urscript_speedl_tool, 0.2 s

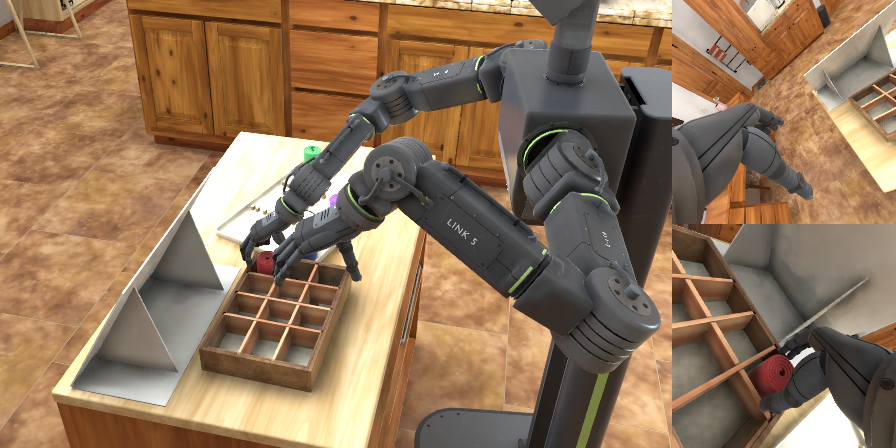R -138 975 1257, 0 100 0, -99 0 -14, 64, tips 12 0 105, 20 77 106, 5 77 105, -8 33 52, -18 34 47. L -15 617 769, 0 100 0, 100 0 -9, 81, tips 13 10 103, 18 -89 104, 3 -90 105, -11 -90 102, -24 -88 86. Base. Camera 1809, 1 57 82, 100 -1 0

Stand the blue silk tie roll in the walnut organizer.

speedl(in_tool([0.000, 0.000, -0.072, 0.00, 0.00, 0.00]), a=5) # right
rq_move(52) # right
set_thumb([0.000, 0.000, 0.000]) # right
set_index([0.000, 0.000, 0.000]) # right
set_middle([0.000, 0.000, 0.000]) # right
set_ring([0.000, 0.007, 0.009]) # right
set_little([0.005, -0.008, 0.014]) # right
speedl(in_tool([0.000, 0.000, 0.000, 0.00, 0.00, 0.00]), a=5) # left
rq_move(0) # left
set_thumb([0.000, 0.000, 0.000]) # left
set_index([0.000, 0.000, 0.000]) # left
set_middle([0.000, 0.000, 0.000]) # left
set_ring([0.000, 0.000, 0.000]) # left
set_little([0.000, 0.000, 0.000]) # left
set_base([0.000, 0.000, 0.00])
